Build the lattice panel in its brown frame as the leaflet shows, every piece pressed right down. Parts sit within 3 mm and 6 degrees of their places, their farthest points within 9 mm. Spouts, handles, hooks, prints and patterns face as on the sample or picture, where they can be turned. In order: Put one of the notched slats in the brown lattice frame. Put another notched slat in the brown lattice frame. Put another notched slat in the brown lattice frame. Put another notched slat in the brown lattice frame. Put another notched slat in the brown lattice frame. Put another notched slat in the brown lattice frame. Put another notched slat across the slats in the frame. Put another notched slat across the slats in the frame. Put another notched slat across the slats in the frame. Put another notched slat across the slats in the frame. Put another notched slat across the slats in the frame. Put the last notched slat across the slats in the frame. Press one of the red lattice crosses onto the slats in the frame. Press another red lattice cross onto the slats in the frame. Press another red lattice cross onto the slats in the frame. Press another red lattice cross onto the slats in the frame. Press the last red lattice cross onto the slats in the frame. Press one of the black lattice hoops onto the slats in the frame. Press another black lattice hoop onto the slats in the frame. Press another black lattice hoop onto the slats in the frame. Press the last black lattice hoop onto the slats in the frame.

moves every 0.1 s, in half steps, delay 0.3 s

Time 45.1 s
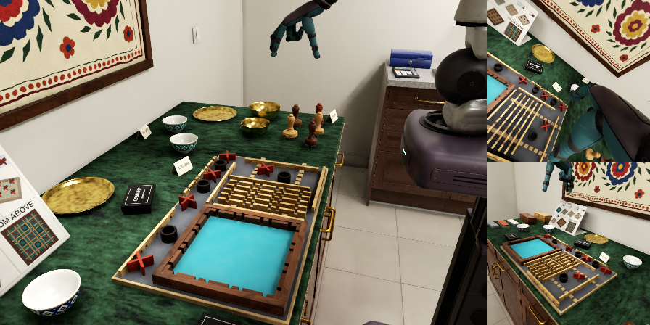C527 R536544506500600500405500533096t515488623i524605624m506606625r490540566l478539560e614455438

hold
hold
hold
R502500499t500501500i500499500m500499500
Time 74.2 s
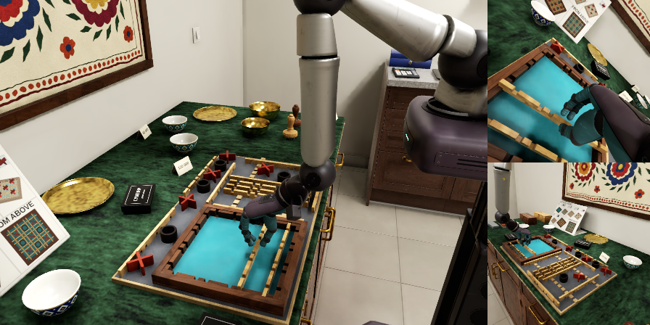C527 R507639426495600506405494530012t515532624i524559626m507559625r489543556l478540555e535502428

R508532499r500500502l500500502
R507536502i500501500r500500502
R505540502499500498500
R504540500r500500502
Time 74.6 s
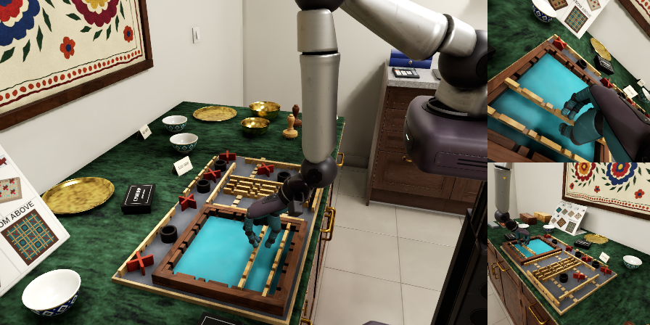C527 R511640425499600500405499532012t516533624i524560625m506560625r490541562l478540557e535501430

R504530500r500500502l501499501
hold
Ri500504502m501504502
Ri500505503m501505503
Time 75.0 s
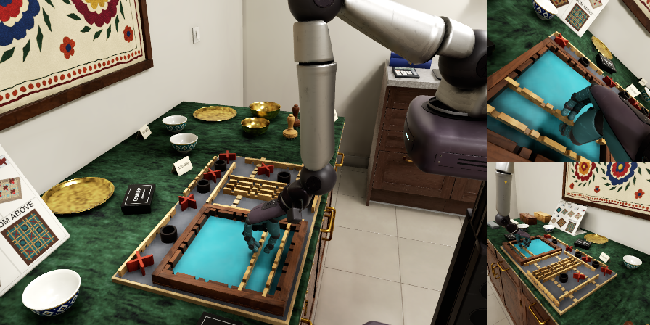C527 R510644425498600500405498532010t516533624i524558624m506558624r490541564l478540559e533506430

Ri500506503m501506503
Ri501507503m501507503
Ri501508503
Ri501508503m500507503
R511508502i501509503m500508503
R511476507i502509504m500508504
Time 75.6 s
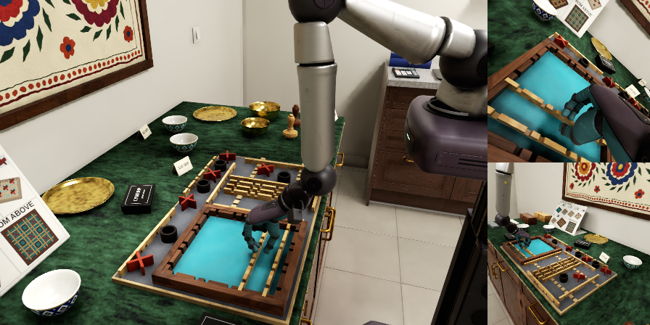C527 R510644425497600500405497532010t516533624i523558624m506559624r490541565l479539559e533506430

R509456524500494496500i502509503
R506450551499482498500i501504501
R508458567500470500500i499496498m500496498r500500501
R509476571500462500500i499494498m500495498
R508488567500456500500m500495498
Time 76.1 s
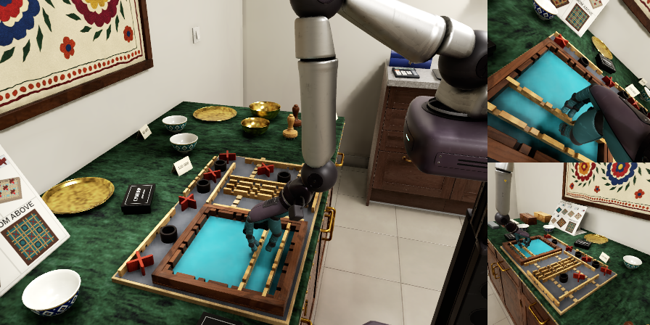C527 R511641425499600500405499531018t516533624i525567628m506566628r490541565l479539559e534503431

R507496564500454500500
R507498564500452500500
R507500564500452500500
R508500563498452501500
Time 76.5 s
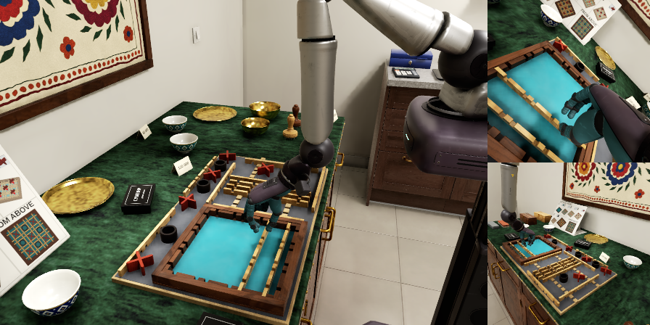C527 R512636435500600500401499515015t516533624i524563626m506563626r490541566l479539560e537497446

R508500563498454501500e546504624
R508498563498454501500
R508498563500454500500
R507498559500454500500
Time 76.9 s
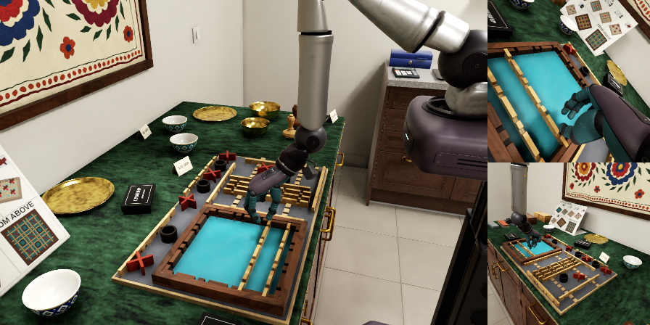C527 R512636447500600500401500484013t516533624i524562626m506561626r490541566l479539560e541497464

R506498557500454500500e575522611
R505498560500456500500e565520589
R504500563501456502500e537512548
R506500562501456502500e505504507
